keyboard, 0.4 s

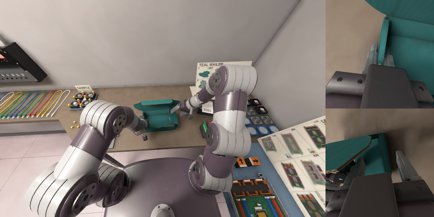R 98 608 436, -52 84 14, 85 52 5, 70. L -138 666 408, -9 76 64, 99 4 10, 14. Base. Head -5 52. Camera 1541, 0 79 62, 100 0 0

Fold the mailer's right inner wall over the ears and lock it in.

R> a25 f5 s3 x19 L> x4
